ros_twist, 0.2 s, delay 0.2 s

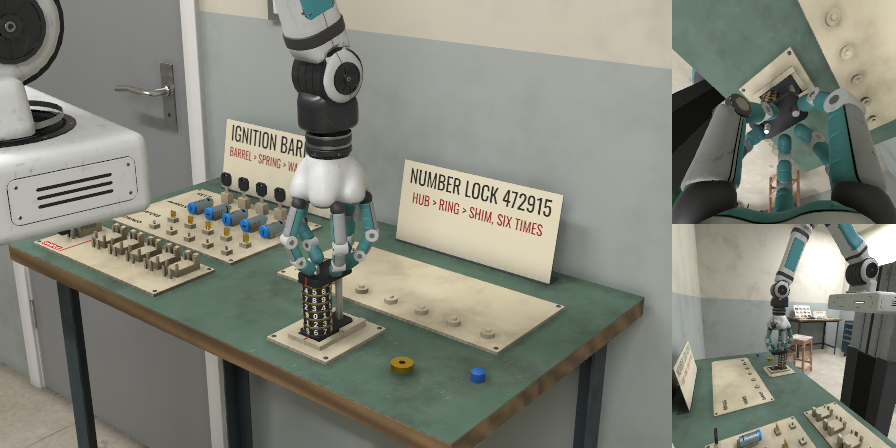R 477 16 108, 0 0 -100, 17 -98 0, 30, tips 0 -24 145, 36 -10 146, 12 17 144, -13 19 144, -32 -9 144. Base. Camera -225 -894 593, 58 74 -35, 78 -62 -1

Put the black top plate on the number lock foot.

twist: {linear: {x: 0.004, y: -0.002, z: 0.006}, angular: {x: 0.00, y: 0.00, z: 0.00}}
gripper: {position: 0.062}
thumb: {thumb_x: 0.000, thumb_y: 0.000, thumb_z: 0.000}
index: {index_x: 0.000, index_y: 0.000, index_z: 0.000}
middle: {middle_x: 0.000, middle_y: 0.000, middle_z: 0.000}
ring: {ring_x: 0.000, ring_y: 0.000, ring_z: 0.000}
little: {little_x: -0.005, little_y: -0.002, little_z: 0.003}
cmd_vel: {linear: {x: 0.000, y: 0.000}, angular: {z: 0.00}}
